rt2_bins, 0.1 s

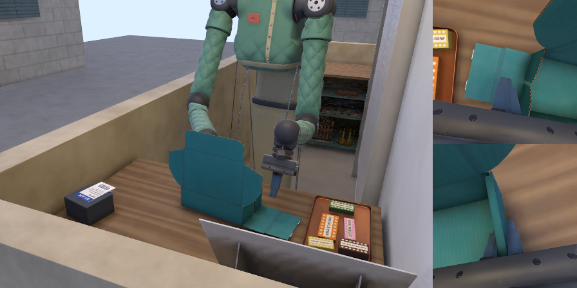R 849 62 26, 52 1 -85, 2 -100 0, 9. L 821 369 108, 39 0 -92, 2 -100 1, 0. Base. Camera 1795 709 709, -80 -46 -39, -51 86 2

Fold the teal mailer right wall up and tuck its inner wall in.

0 130 128 127 128 128 133 240 124 143 125 126 133 132 254 128 128 128
